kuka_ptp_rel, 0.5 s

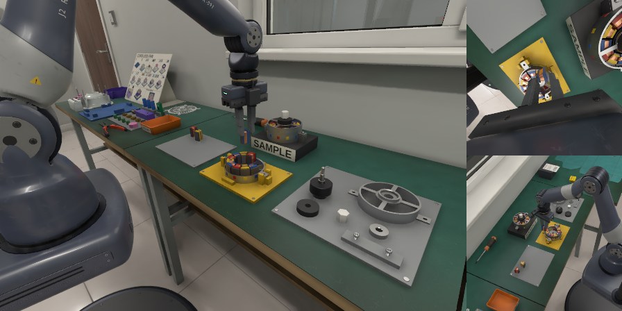R joints -6 36 88 0 56 95, 507 45 111, 0 0 -100, 100 1 0, 23. Torso joints 428. Base. Camera 174 -464 343, 44 78 -45, 85 -52 -6

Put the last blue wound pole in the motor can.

PTP_REL {A1 5.29, A2 1.37, A3 0.59, A4 0.01, A5 -2.17, A6 -3.56}
GRIP(0.0)
